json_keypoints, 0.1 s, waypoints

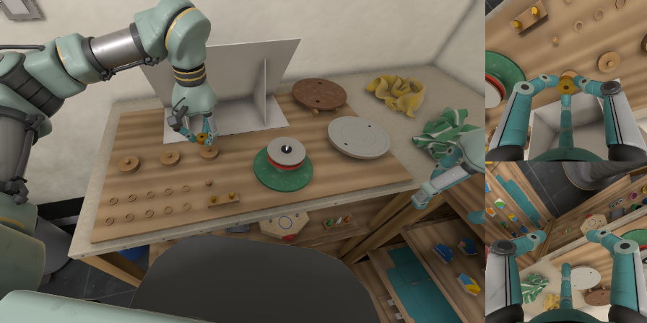R 325 -296 1048, 0 0 -100, 66 75 0, 72, tips 0 -43 146, 38 22 146, -38 22 146. L 469 164 992, -1 1 -100, -40 92 1, 25, tips 0 21 146, 18 -11 147, -17 -10 147. Base. Head 8 50. Camera 102 10 1356, 63 9 -77, 14 -99 0
{"right": {"points": [325.2, -295.2, 1168.3, 295.1, -330.1, 1048.5, 355.2, -261.1, 1048.2], "thumb": [0.0, -43.4, 146.3], "index": [38.0, 21.9, 146.3], "middle": [-38.1, 21.9, 146.4]}, "left": {"points": [470.2, 163.2, 1111.5, 460.5, 184.7, 991.7, 478.5, 143.4, 991.3], "thumb": [0.0, 20.9, 146.3], "index": [18.0, -10.5, 146.6], "middle": [-17.3, -9.9, 146.6]}, "base": [0.0, 0.0, 0.000], "head": [0.140, 0.874]}

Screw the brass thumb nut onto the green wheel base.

{"right": {"points": [324.6, -295.5, 1168.5, 294.6, -329.9, 1048.5, 355.0, -260.6, 1048.6], "thumb": [0.0, -43.7, 146.4], "index": [38.3, 22.1, 146.4], "middle": [-38.4, 22.2, 146.4]}, "left": {"points": [482.5, 83.0, 1117.5, 475.4, 96.9, 997.5, 488.2, 68.8, 997.5], "thumb": [0.0, 10.0, 141.8], "index": [4.7, -1.9, 140.3], "middle": [-3.2, -2.2, 139.3]}, "base": [-0.2, 0.0, 0.000], "head": [0.127, 0.873]}
